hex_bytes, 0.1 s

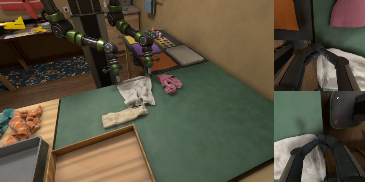R -157 574 686, 0 100 2, -32 -2 95, 0, tips 0 -6 145, 12 3 146, -12 6 146. L 62 570 762, -2 100 4, 22 4 -97, 0, tips 0 7 144, 12 -2 146, -12 -3 146. Base. Camera 600, -3 70 72, 100 4 0

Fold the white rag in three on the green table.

80E8347F37D48017FEFFF8008008008008008008008008007F07D77F78197FC801FFF800800800800800800800800800800800800
